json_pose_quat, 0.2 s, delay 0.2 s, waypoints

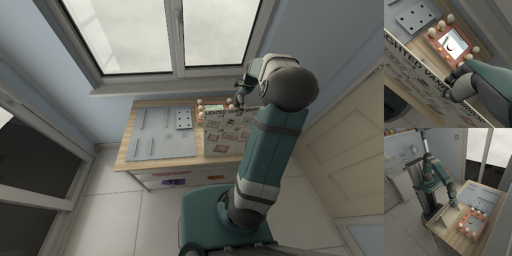R 516 -147 1008, -60 -2 -80, 80 3 -60, 2, tips 12 37 124, 21 54 125, 3 53 124. Base. Head -5 52. Camera 15 166 1528, 61 -6 -79, -9 -100 0
{"arm": {"position": [0.516, -0.147, 1.008], "rotation": [0.221, -0.660, -0.681, 0.228], "gripper": 0.002, "thumb": [0.012, 0.037, 0.124], "index": [0.021, 0.054, 0.125], "middle": [0.003, 0.053, 0.124]}, "base": [0.000, 0.000, 0.000], "head": [-0.090, 0.906]}

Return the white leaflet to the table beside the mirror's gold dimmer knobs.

{"arm": {"position": [0.515, -0.146, 1.009], "rotation": [0.220, -0.659, -0.682, 0.228], "gripper": 0.022, "thumb": [0.013, 0.025, 0.124], "index": [0.021, 0.069, 0.125], "middle": [0.002, 0.068, 0.125]}}
